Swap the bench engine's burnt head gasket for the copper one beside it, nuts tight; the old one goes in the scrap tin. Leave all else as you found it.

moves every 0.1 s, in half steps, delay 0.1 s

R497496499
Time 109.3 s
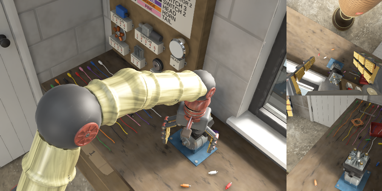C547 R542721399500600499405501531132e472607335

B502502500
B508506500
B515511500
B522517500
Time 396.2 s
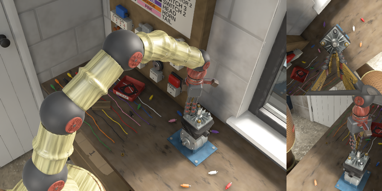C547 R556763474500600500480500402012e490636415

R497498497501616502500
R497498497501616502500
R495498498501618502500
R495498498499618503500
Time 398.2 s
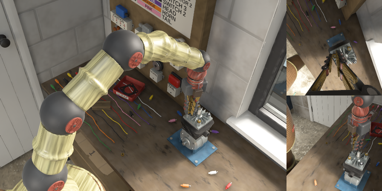C547 R556763473500600500598500519012e490636415

R497498499501608502510
R497496499501570502508
R497496499500528500500
hold
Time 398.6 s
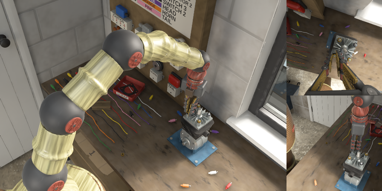C547 R556763473500600501585500448012e490636415

R497496499500488500500
R497496499500448500500
R497496499500408500500
R497496499499388498500
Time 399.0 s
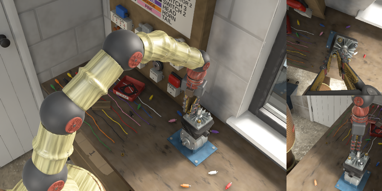C547 R556763473500600500592500460020e490636415

R497496499501384497500
R497496499502384499500
R497496497500384500500
R497496497499386498500
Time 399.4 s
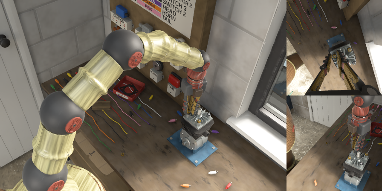C547 R556763474500600500590500544020e490636415

R497496499501386497500
R497496499502384499500
R497496499500384500500
R497496499499384498500
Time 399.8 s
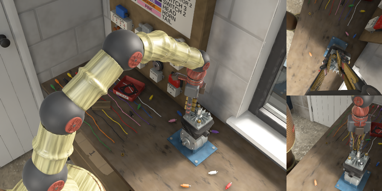C547 R555763473500600501524499597020e490636415

R497498499499384498500
R497496497499386498500
R497496499502386499500
R497496499502384499500
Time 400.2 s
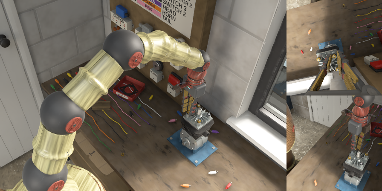C547 R556763473500600500441500581020e490636415

R499496496499384498500
R497496499499386498500
R496496499501386497500
R497496499502384499500
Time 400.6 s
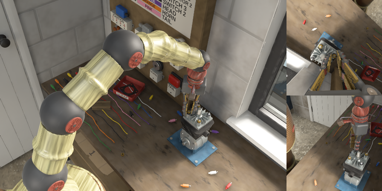C547 R556763473500600500400500507020e490636415

R497496497500384500500
R497496499499384498500
R497496499501384497487
R497496499501386497500
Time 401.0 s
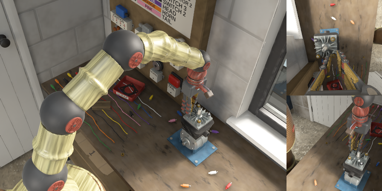C547 R556763473500600500431500428020e490636415

R497496497499394498500
R497496499500432500500
hold
hold
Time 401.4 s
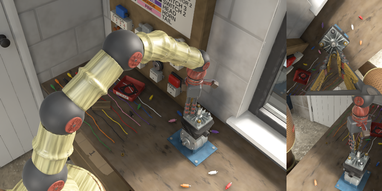C547 R556763473500600500495500400017e490636415

hold
hold
hold
R497496497500548500500
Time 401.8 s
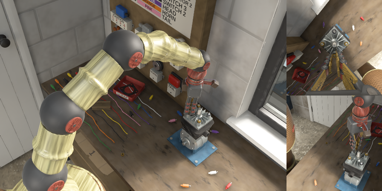C547 R556763474500600500496500400012e490636415

R497496497500596500500
R497496497500614500500
R497496497499614503500
R497496497499614503500
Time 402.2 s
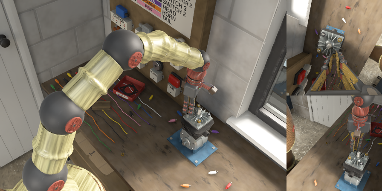C547 R556763474500600501443501418012e490636415

R497496497499616503500
R495496498500616500500
R495496498500616500500
R495496498499616503500
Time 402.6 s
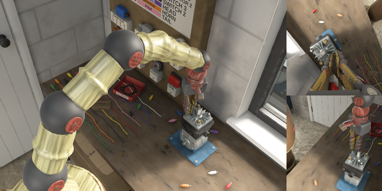C547 R556763474501600501400501491012e490636415

R495496498499616504500
R495496498501614502500
R495496498501614502500
R495496498501616502500
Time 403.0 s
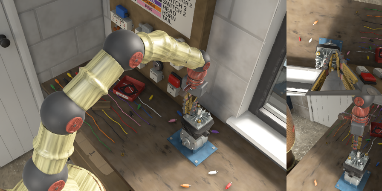C547 R556763473500600500429500570012e490636415

R495496498501616502500
R494496500501616502500
R496496499501616502500
R496496499501614502500
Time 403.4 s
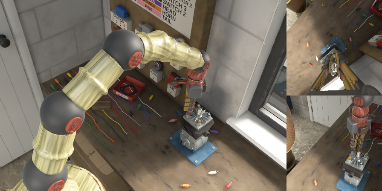C547 R556763473501600500509500600012e490636415

R496496499501614502500
R496496499501616502500
R496496499501616502500
R496496499500616500500
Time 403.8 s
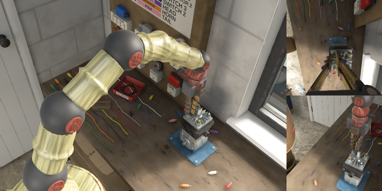C547 R556763473500600500582500558012e490636415

R496496499500616500500
R497496499501614502500
R497496499501608502510
R497496499500570500508
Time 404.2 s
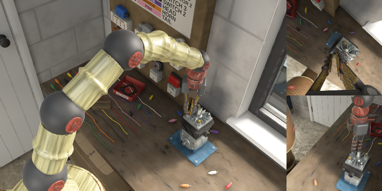C547 R556763473500600500594500465012e490636415

R497496499500526500500
hold
R497496499500490500500
R497496499500448500500
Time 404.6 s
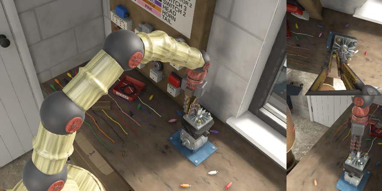C547 R556763473500600500584500446020e490636415

R497496499499406498500
R497496499501388497500
R497496497502384499500
R497496497500384500500
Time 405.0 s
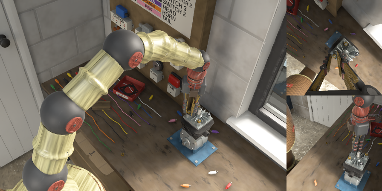C547 R556763474500600500600500501020e490636415

R497496499499386498500
R497498499501386497500
R497498499500384500500
R497496497500384500500
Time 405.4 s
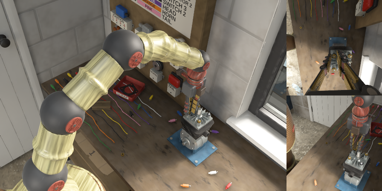C547 R556763474500600500563500577020e490636415

R497496499501384497500
R497496499501384497500
R497496497499386498500
R497496499500386500500
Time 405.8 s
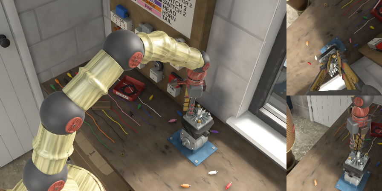C547 R556763473500600501481500598020e490636415

R497496499500384500500
R497496499499384498500
R497496499501384497500
R497496499502386499500
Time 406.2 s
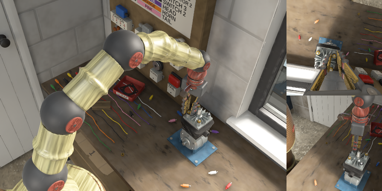C547 R556763473500600500413500549020e490636415

R497496497499386498500
R497496497499384498500
R496496499499384498500
R497496499502386499500
